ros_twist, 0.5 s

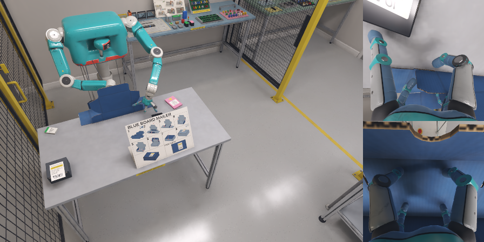R 372 -16 864, 3 0 -100, 71 70 2, 108, tips 0 -57 123, 54 0 122, 0 64 122, -59 0 123. L 520 178 902, -12 -26 -96, 90 -44 1, 46, tips 0 30 111, 91 0 113, 0 -29 111, -92 0 112. Base. Camera 1775 -200 2185, -59 33 -74, 44 90 5

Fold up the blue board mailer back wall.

right_twist: {linear: {x: 0.000, y: -0.001, z: 0.001}, angular: {x: -0.01, y: 0.01, z: 0.01}}
right_gripper: {position: 0.093}
right_thumb: {thumb_x: 0.000, thumb_y: 0.002, thumb_z: 0.000}
right_index: {index_x: 0.002, index_y: 0.000, index_z: 0.000}
right_middle: {middle_x: 0.000, middle_y: -0.011, middle_z: 0.000}
right_ring: {ring_x: 0.036, ring_y: 0.000, ring_z: 0.006}
left_twist: {linear: {x: 0.065, y: 0.047, z: -0.017}, angular: {x: 0.06, y: -0.17, z: 0.34}}
left_gripper: {position: 0.046}
left_thumb: {thumb_x: 0.000, thumb_y: 0.000, thumb_z: 0.000}
left_index: {index_x: 0.000, index_y: 0.000, index_z: 0.000}
left_middle: {middle_x: 0.000, middle_y: 0.000, middle_z: 0.000}
left_ring: {ring_x: -0.002, ring_y: 0.000, ring_z: -0.005}
cmd_vel: {linear: {x: 0.000, y: 0.000}, angular: {z: 0.000}}
